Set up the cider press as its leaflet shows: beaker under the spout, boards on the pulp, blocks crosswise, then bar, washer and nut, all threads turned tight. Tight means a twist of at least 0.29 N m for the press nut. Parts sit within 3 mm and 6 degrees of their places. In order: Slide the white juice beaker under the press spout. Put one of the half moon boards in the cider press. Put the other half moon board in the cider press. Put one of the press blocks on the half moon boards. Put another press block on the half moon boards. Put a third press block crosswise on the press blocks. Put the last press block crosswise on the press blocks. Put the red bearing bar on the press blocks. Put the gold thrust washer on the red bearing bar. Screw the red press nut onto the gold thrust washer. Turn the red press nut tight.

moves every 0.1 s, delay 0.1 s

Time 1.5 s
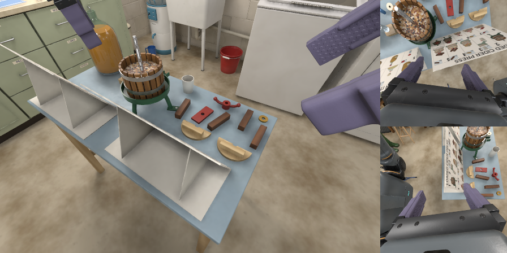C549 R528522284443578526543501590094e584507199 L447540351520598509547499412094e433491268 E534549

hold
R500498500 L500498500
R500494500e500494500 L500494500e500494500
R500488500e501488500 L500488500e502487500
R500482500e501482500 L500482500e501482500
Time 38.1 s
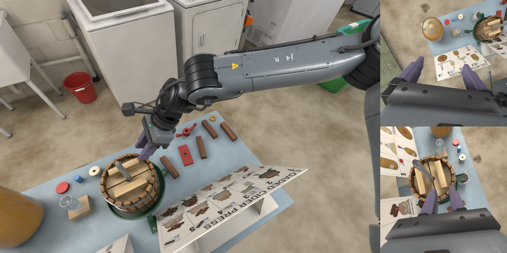C553 R469613314444581484472499596035e581536313 L371538241501598522600499501094e438490190 E471553

R531526511499527501505
R528532510499527502500
R527536510500527502504
R523538509500527502500
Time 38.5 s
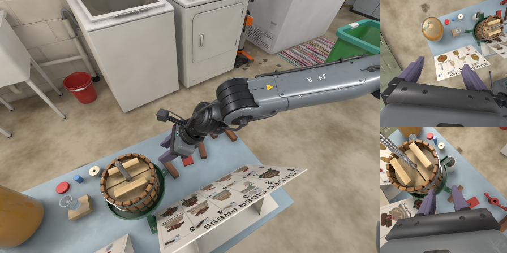C553 R482627319440579508513500599044e595545314 L371538241501598522600499501094e438490189 E471553

R518539508501527502500
R512540507501527502500e491530510
R505539505501527501503e478529513
R498539504501527501500e459522514
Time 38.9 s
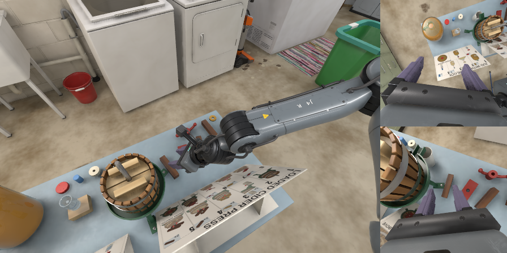C553 R488644322446578533553500585047e591557318 L371539241501598522600499501094e438490190 E471553

R492538502502525501500e445519513
R490531500502520501500e447518509
R490522499502515501500e456516504
R494512500501508500500e474510502
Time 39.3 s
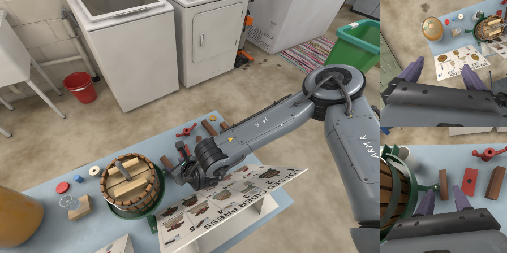C553 R484658322458576550577500564047e570564321 L371538241501598522600499501094e438490189 E471553

Re492503500
hold
R500500500500500500500
R499501500
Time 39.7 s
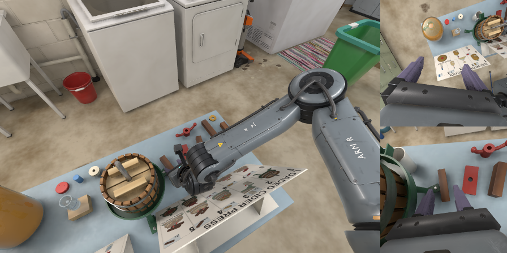C553 R484659322459576551578500563047e568565321 L371538241501598522600499501094e438490189 E471553

R498510502
R496519504
R495523504
R496523504e493511501
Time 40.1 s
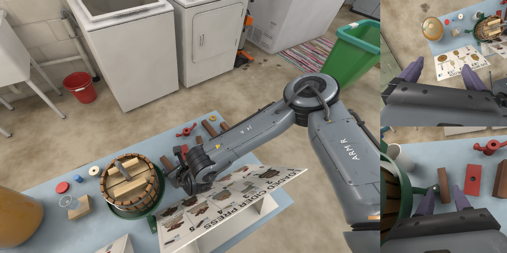C553 R482666323459576551578500562047e566570322 L371538241501598522600499501094e438490189 E471553

R498519502
R499514501
R500508500
hold
